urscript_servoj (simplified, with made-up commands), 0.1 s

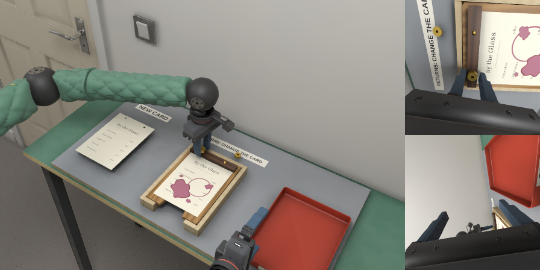R joints 78 75 -79 129 13 -35 -14, 770 -305 181, 93 34 -16, -15 -5 -99, 110. L joints 86 26 -78 83 84 -99 155, 886 58 78, 0 0 -100, -99 -16 0, 28. Torso joints 575. Base. Camera 331 -679 1026, 43 57 -69, 80 -60 0
right: servoj([1.3537, 1.3059, -1.3838, 2.2560, 0.2272, -0.6175, -0.2481])
right: rq_move(0)
left: servoj([1.4948, 0.4594, -1.3593, 1.4555, 1.4719, -1.7318, 2.7129])
left: rq_move(189)
set_torso([0.575])
set_base([0.000, 0.000, 0.0000])

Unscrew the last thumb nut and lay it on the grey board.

left: servoj([1.4944, 0.4585, -1.3595, 1.4541, 1.4716, -1.7328, 2.7178])
left: rq_move(177)
set_base([0.000, 0.000, -0.0002])
